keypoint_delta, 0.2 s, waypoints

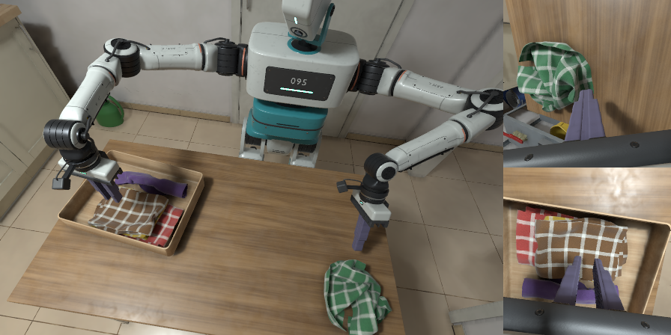R -366 671 375, 0 100 0, -97 0 25, 21. L 359 728 263, 1 88 -47, -2 47 88, 0. Base. Camera 800, 5 80 59, 100 -6 0

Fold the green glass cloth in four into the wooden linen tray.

R500500500 L500503498500501500500501500 B500500500
